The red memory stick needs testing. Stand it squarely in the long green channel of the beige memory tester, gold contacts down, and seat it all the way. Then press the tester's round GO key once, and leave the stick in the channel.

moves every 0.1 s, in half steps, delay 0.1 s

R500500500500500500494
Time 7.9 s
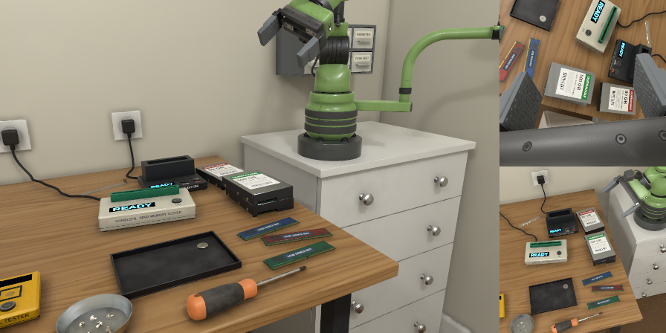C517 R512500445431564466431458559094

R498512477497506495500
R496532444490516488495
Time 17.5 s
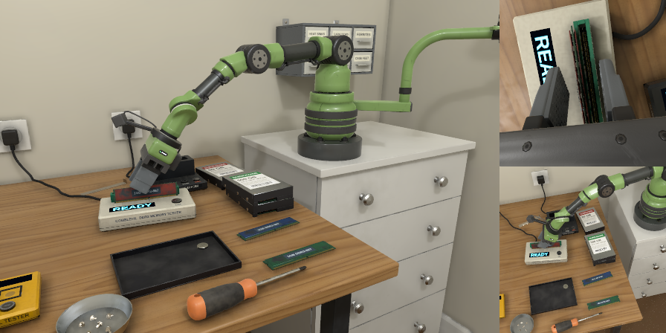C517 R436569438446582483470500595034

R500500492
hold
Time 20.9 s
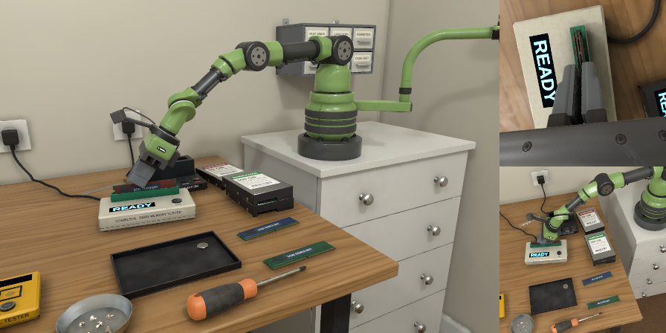C517 R435567440445582482470500595004

hold
hold
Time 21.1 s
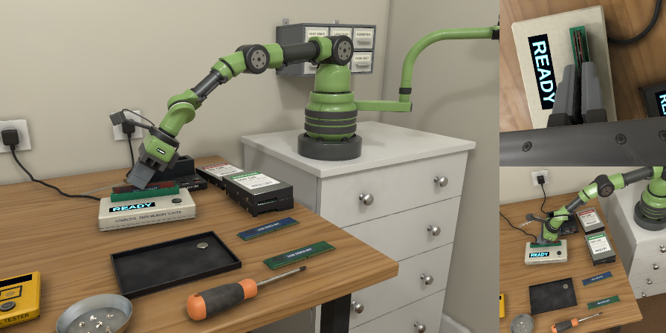C517 R434568440445582483469500595004

hold
R500502500500502498514
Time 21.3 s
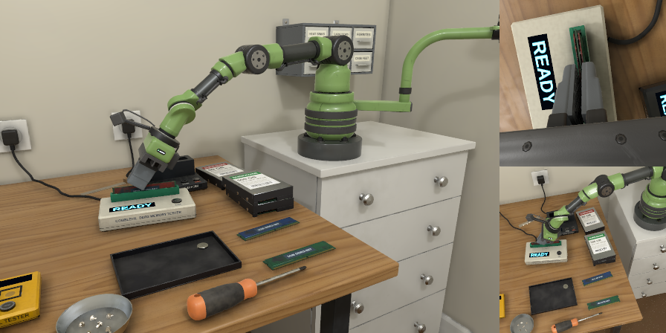C517 R434568440445582483470500595004

hold
R500500500
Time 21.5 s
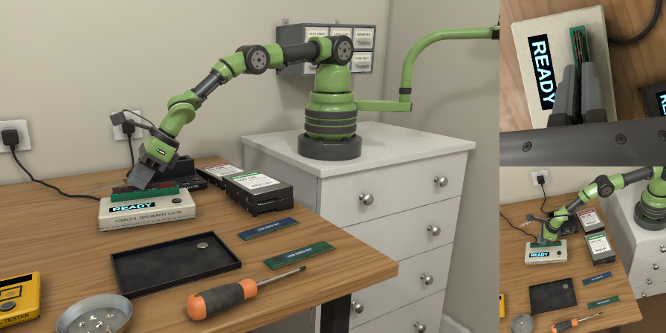C517 R434568440445582483470500595004

R500494500
R502476500
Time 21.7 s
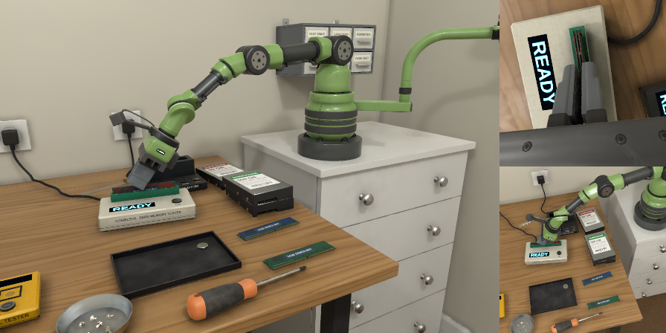C517 R434568440445582483470500595004

R506458499
R533460488
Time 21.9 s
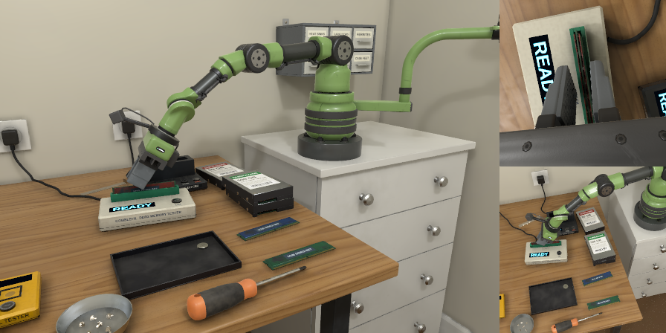C517 R434566440445582483470500595018

R568474476
R589496468
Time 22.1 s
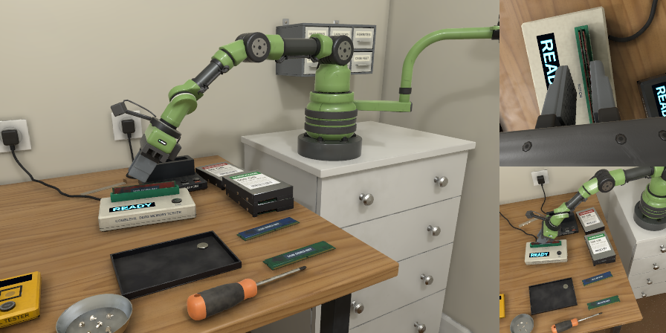C517 R437563439445582483470500596018

R596514467
R585528471498498500482
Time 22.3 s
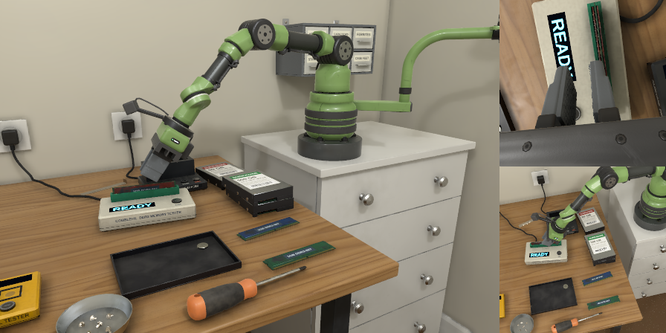C517 R445563436445582484470499596018

R559540481
R530544491
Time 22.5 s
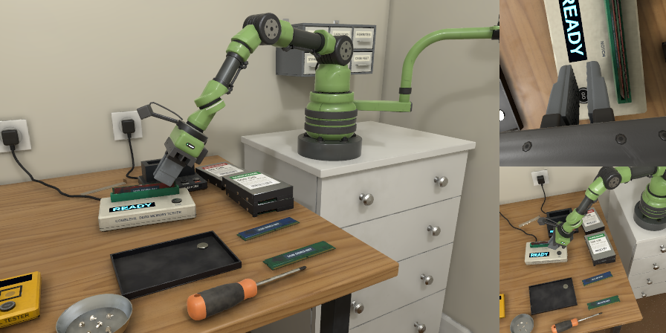C517 R452565434445582483470499595001

R511544498
R502536500
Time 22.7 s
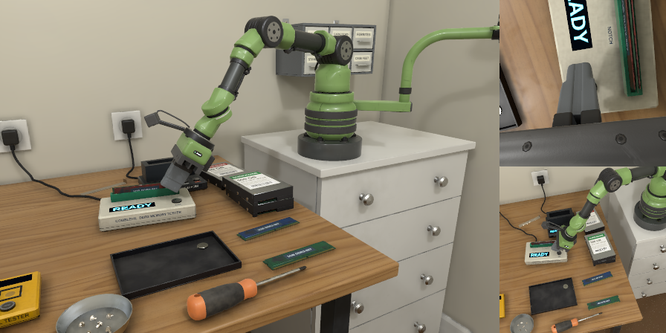C517 R454569433445582483470500595000

R500528500
R500520500
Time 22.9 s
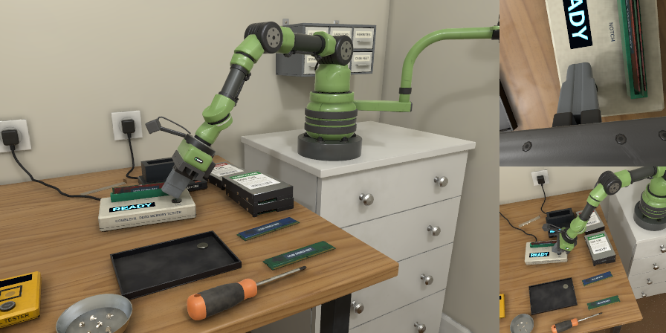C517 R454572433445582482470500595000

hold
hold
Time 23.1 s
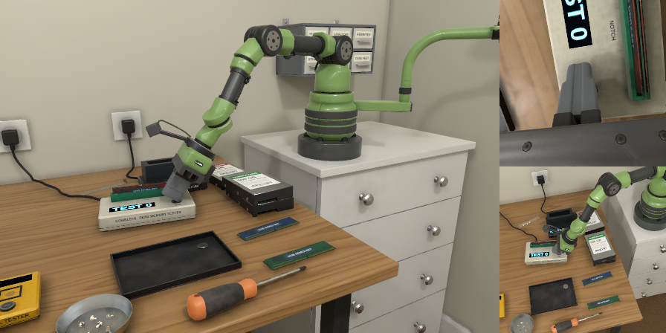C517 R454573433445582482470500595000

hold
R500480500
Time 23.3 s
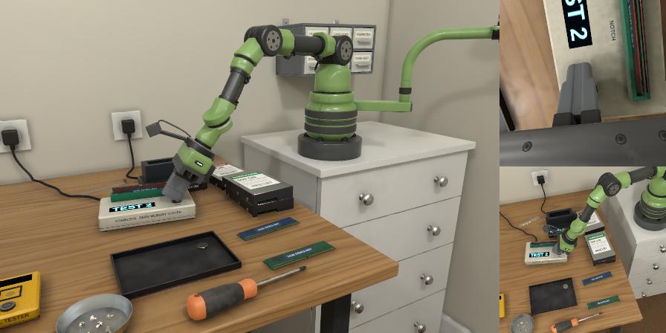C517 R454573433445582482470500595000

R498454500500500498517
R496428499
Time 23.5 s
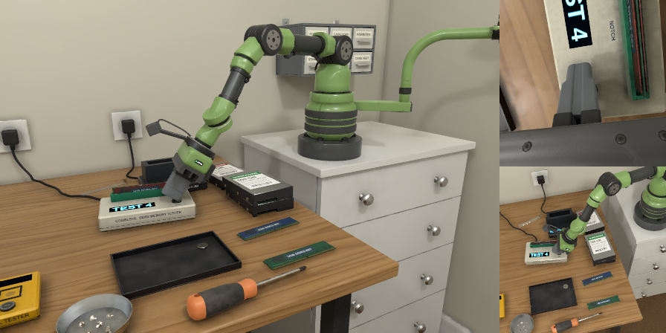C517 R454572433445582482470500595000

R492416499500500500539
R489420496
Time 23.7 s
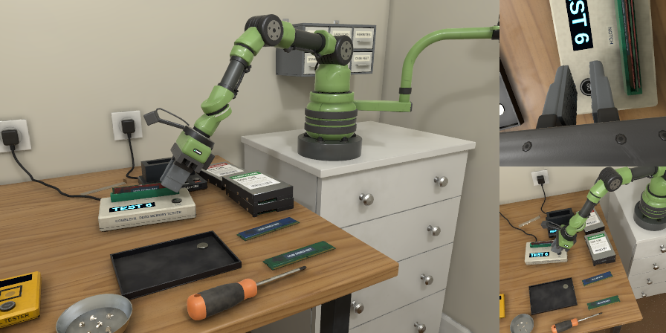C517 R453563433446582482470500595038

R487428495500500500522
R485434495
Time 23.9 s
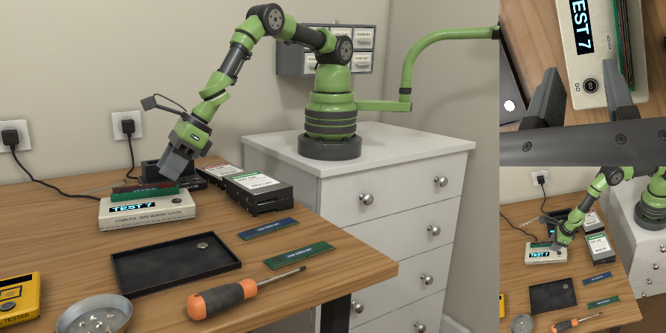C517 R453558432445582482470500595049

R485440495
R491458496
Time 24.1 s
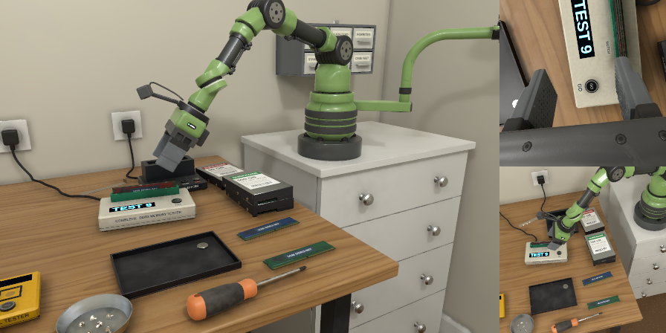C517 R451553432446582482470500595060

R494478497
hold
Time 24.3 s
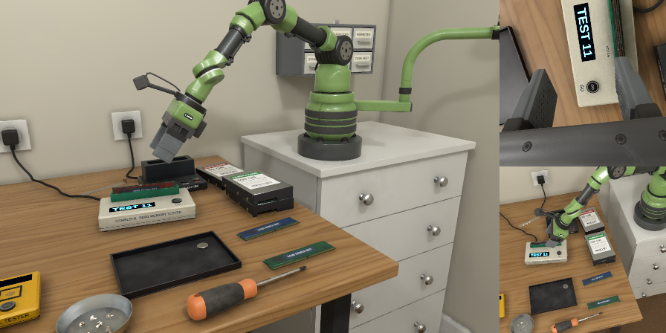C517 R451549432446582482470500595060

hold
hold
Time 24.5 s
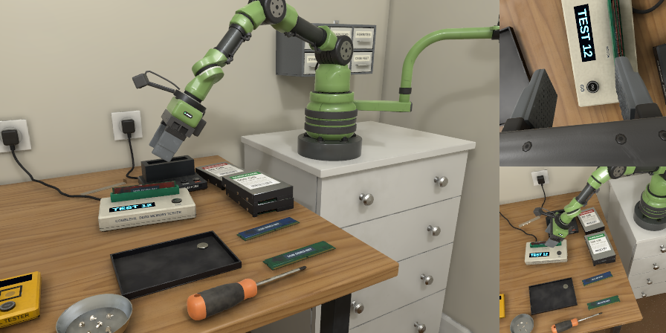C517 R450549432446582482470500595060

hold
hold
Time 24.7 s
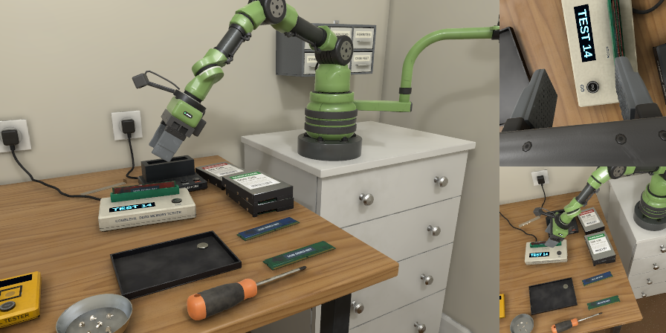C517 R450549432446582482470500595060

hold
hold
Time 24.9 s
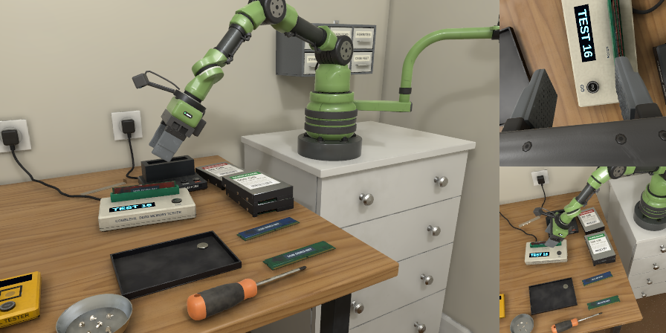C517 R450549432446582482470500595060

hold
hold
